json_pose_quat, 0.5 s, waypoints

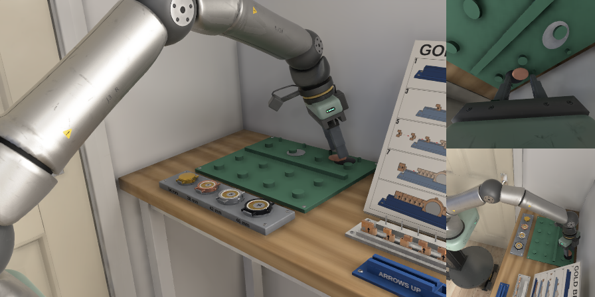R 756 11 26, 25 -18 -95, 59 81 -1, 41. Camera -36 -548 404, 61 71 -35, 73 -67 -9
{"arm": {"position": [0.756, 0.011, 0.026], "rotation": [0.147, 0.305, 0.939, -0.051], "gripper": 0.041}}

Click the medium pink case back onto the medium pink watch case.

{"arm": {"position": [0.759, 0.009, 0.017], "rotation": [0.150, 0.302, 0.940, -0.048]}}
